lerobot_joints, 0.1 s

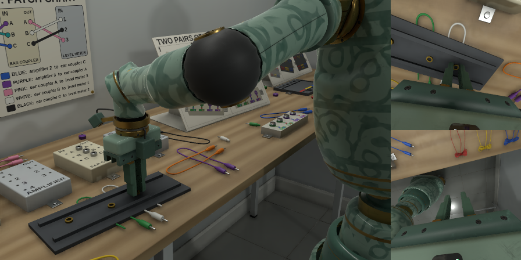R joints 127 100 -106 134 138 -125 63, 308 -414 193, 1 1 -100, 26 -97 -1, 25. L joints 118 114 -128 118 100 -91 50, 258 524 25, -1 0 -100, 26 -97 -1, 14. Torso joints 286. Base. Camera -367 832 405, 76 -55 -35, -59 -81 0
{"right_j1.pos": 126.6, "right_j2.pos": 100.4, "right_j3.pos": -106.1, "right_j4.pos": 134.0, "right_j5.pos": 137.9, "right_j6.pos": -124.6, "right_j7.pos": 63.3, "right_grip.pos": 22, "left_j1.pos": 117.8, "left_j2.pos": 114.3, "left_j3.pos": -127.7, "left_j4.pos": 118.0, "left_j5.pos": 99.9, "left_j6.pos": -90.7, "left_j7.pos": 50.0, "left_grip.pos": 12, "t1.pos": 286.4, "forward.pos": 0.0, "left.pos": 0.0, "turn_left.pos": 0.0}

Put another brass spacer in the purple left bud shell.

{"right_j1.pos": 126.6, "right_j2.pos": 100.4, "right_j3.pos": -106.2, "right_j4.pos": 133.9, "right_j5.pos": 137.9, "right_j6.pos": -124.5, "right_j7.pos": 63.2, "right_grip.pos": 22, "left_j1.pos": 114.8, "left_j2.pos": 114.6, "left_j3.pos": -120.1, "left_j4.pos": 121.0, "left_j5.pos": 105.1, "left_j6.pos": -96.2, "left_j7.pos": 53.3, "left_grip.pos": 11, "t1.pos": 286.5, "forward.pos": 0.0, "left.pos": 0.1, "turn_left.pos": 0.0}
